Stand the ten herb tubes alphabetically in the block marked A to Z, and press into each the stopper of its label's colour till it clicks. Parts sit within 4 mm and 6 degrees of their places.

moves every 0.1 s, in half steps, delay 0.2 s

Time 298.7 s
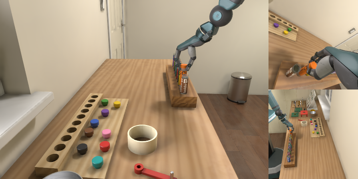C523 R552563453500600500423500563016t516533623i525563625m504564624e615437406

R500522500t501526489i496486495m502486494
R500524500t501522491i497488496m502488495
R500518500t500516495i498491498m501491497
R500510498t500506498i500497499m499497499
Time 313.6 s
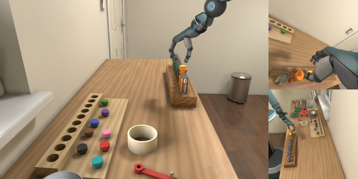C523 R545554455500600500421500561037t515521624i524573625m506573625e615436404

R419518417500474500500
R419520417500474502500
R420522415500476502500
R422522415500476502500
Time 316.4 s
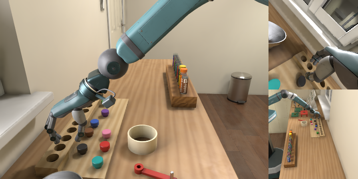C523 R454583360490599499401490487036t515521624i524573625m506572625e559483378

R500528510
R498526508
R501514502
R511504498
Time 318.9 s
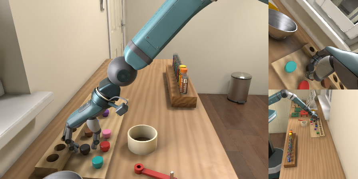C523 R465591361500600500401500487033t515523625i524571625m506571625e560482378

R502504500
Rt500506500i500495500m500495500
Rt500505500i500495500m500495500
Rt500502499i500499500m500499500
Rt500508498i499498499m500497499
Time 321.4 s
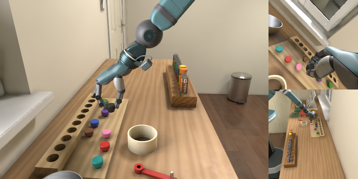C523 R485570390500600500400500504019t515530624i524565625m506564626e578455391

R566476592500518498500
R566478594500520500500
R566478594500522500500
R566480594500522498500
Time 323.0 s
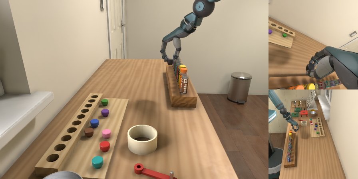C523 R544555465499600500426500567021t515529625i524565625m506565626e613438409

R542524537500512498500
R526524521
R512514511
R505504505500502500500
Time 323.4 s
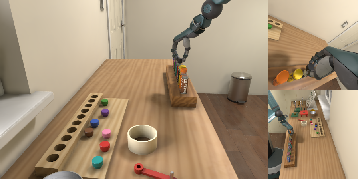C523 R552558473500600500432500574021t515529625i524565625m506565626e614439413

hold
R502500500500500500500
hold
R500506502
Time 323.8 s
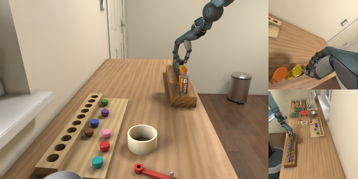C523 R553560474500600500433500574021t515529625i524565625m506565626e613439413

R501512504
R501516504
R500516502
hold
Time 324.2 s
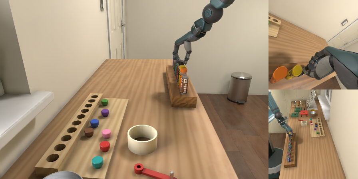C523 R554562475500600500433500574021t515529625i524565625m506565626e612440415

hold
hold
R502508500t502521493i498490497m500490495
R500514500t503533487i497484495m500484492
R500520500t504539482i497481493m500481490
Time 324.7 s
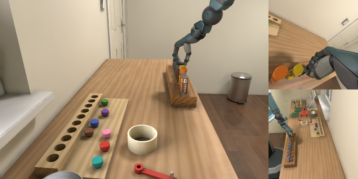C523 R553563475500600500433500574021t515529625i524565625m506565626e611441416

R500526500
R502528500t505539481m499482492
R502528499
R502528499
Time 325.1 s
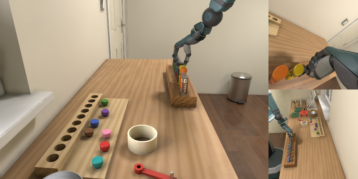C523 R553564475499600501433499574019t515529625i524564625m508564624e610441417

R502526499
R502508499
R502490499
R500488500
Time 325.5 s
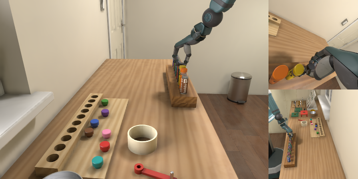C523 R554564475500600501433499574019t515529624i524564625m507564625e611441416

hold
hold
hold
R500506500
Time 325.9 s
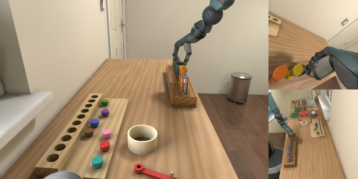C523 R553563475500600500433500574020t515529624i524564625m507564625e612440415

R500512500t503531488i498486495m498486494
R500510500t501511497i499495498m499495498
Rt500499500i500501500m501501500
Rt500497500i500503500m501503500
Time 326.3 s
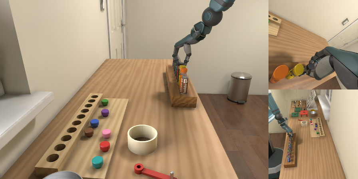C523 R553564475500600500433500574021t515528625i525565625m506565625e611441416

R500498500t500496500i500505500m501505500
R500480500t500491499i499510500m500509500
R499460498t500493499i499506500
R490452483500496500500t500497500i500502500m499503500
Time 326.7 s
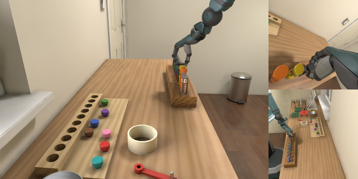C523 R553561474500600500433500574036t515521624i524573625m507572625e612440415

R476458465500490500500i500499500
R457478440500482500500
R442496418500476500500t500501500m500499500
R434510408498474500500
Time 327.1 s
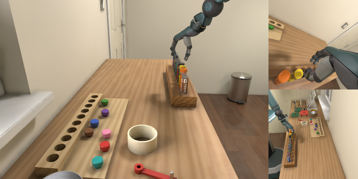C523 R549554467500600500428500569038t515520624i524573625m506574625e615437408

R433518405498474500500
R433522403500472500500
R433524401500472502500
R433526401498474501500
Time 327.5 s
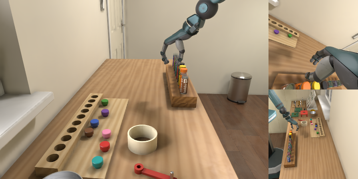C523 R534558446500600501414500551037t515520624i524573625m507573625e610438405

R433528403498474500500
R433530401500474500500
R433530401500474502500
R433528401500476502500
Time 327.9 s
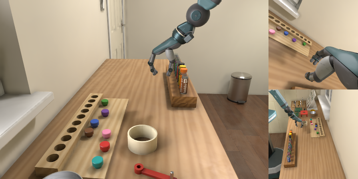C523 R522563429501600500407501536037t515520624i524573625m507573625e601441402

R433530401500476502500
R433530401498476501500
R435530404498478500500
R435530404498478500500
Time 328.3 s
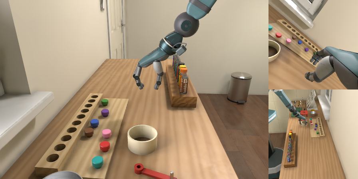C523 R509569410500600500402500519037t515520624i524573625m507573625e590446397

R437532404500480502500
R437532404500480502500
R437530402500482502500
R437530404500482502500
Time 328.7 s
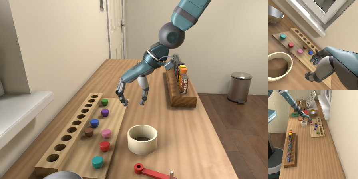C523 R496575391501600500400501504037t515520624i524573625m507573625e579454391

R440530407500484502500
R446528417500486502500
R455524431500490502500
R467518451500492502500
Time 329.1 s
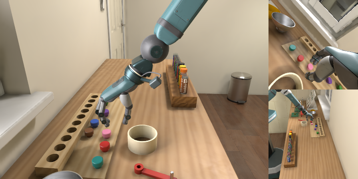C523 R483582372501600500400501492037t515520624i524573625m507573625e571463383

R481516469
R492508484
R498504493500500500500
R500500498500500500500
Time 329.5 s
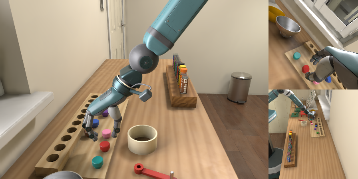C523 R478585365500600500401500488037t515520624i524573625m507573625e567468379

hold
R500500500
R500512500
R500524500
R500530500
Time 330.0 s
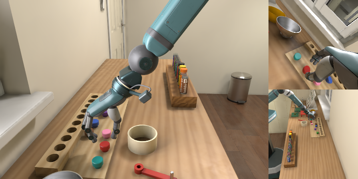C523 R478586364500600500401500488037t515520624i524573625m507573625e567469379

R500526500t500505500i500496500m500496500
R500518500
R501510502i500496500m500496500
R500504502t500504500i500496500m500496500
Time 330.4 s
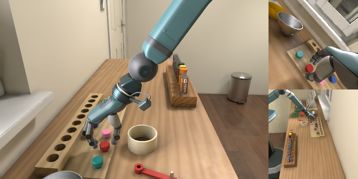C523 R478591364500600500401500488031t515524624i524570625m507570625e564472379

Ri500496500m500496500
R500500500t500504500i500496500m500496500
Rt500499500i500498500m500501500
Rt500505498m500498499
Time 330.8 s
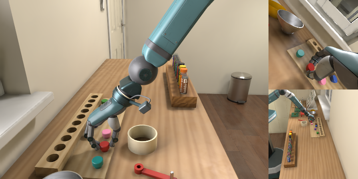C523 R478592365500600500401500488024t515526624i524566625m507566625e564473379

R502494500t501512497i499496499m500495498
R500486500t501516496i499494498m499493498
R500468500i499493498
R501452502i499492498m500493498
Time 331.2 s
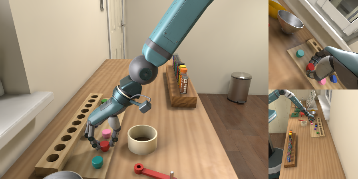C523 R478590365500600500401500488022t515529624i524566625m506566625e565472379

R511444521500504500500
R522444545500508500500
R530450569500512500500
R538458588500516500500
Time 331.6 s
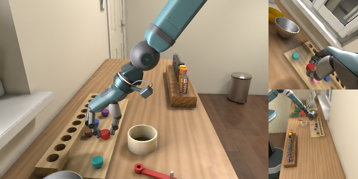C523 R480579369500600500400500491021t515529624i524565625m507565625e570464382

R542466599500518498500
R543470603500518498500
R545472604500520498500
R545474604500520500500
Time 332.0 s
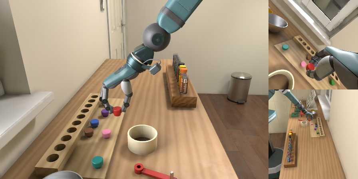C523 R490571391500600500400500505021t515529624i524565625m507565625e578455390

R546476606500520500500
R548476606500522498500
R549476604500522498500
R549476604500522500500
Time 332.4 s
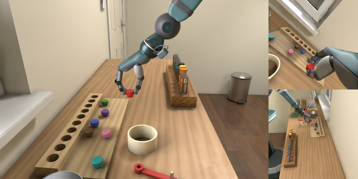C523 R498566410500600500402500519021t515529624i524565625m507565625e586449397

R553478604500522500500
R555480604500522498500
R555480602500522498500
R557480603500524500500
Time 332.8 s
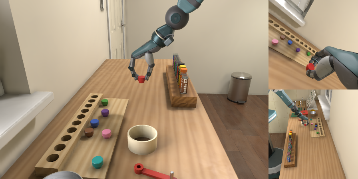C523 R510561433500600500407500537021t515529624i524565625m507565625e594445403

R560480601500524500500
R564482600500524500500
R567484599500524498500
R569486597500524498500
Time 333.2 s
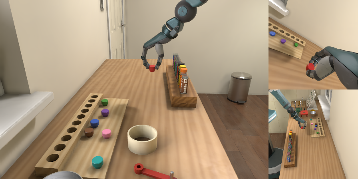C523 R523557453500600499415500553021t515529624i524565625m507565625e602442408

R572488594502524500500
R577490591502524500500
R582494588500524498500
R583500580500524498500
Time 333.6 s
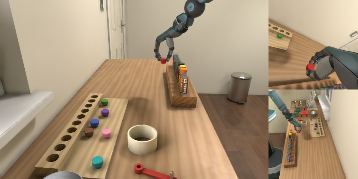C523 R537555472500600500426500567021t515529624i524565625m507565625e608441412

R577510566502522500500
R568518552502518500500
R548522532500510498500
R527522517500506498500
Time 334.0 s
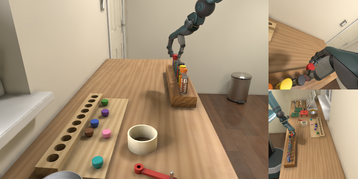C523 R551556483499600500436500577021t515529624i524565625m507565625e612441417

R512516509
R505506503
hold
hold
